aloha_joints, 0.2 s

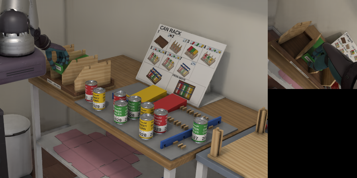R joints -55 44 -6 136 38 -42 -3, 357 216 922, 15 -6 -99, 96 25 13, 4, tips 16 29 125, 19 49 120, 6 47 116, -11 44 113, -28 70 109. Torso joints 795. Base. Camera -618 -1531 1662, 59 71 -39, 78 -63 4
[-0.954, 0.768, -0.102, 2.376, 0.672, -0.738, -0.050, 0.04, 0.016, 0.029, 0.125, 0.019, 0.049, 0.120, 0.006, 0.047, 0.116, -0.011, 0.044, 0.113, -0.028, 0.070, 0.109, 0.795, 0.000, 0.000, 0.000]

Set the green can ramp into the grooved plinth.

[-0.911, 0.822, -0.087, 2.339, 0.622, -0.707, -0.027, 0.00, 0.016, 0.045, 0.121, 0.020, 0.041, 0.116, 0.005, 0.041, 0.111, -0.011, 0.044, 0.113, -0.027, 0.069, 0.109, 0.795, 0.000, 0.000, 0.000]
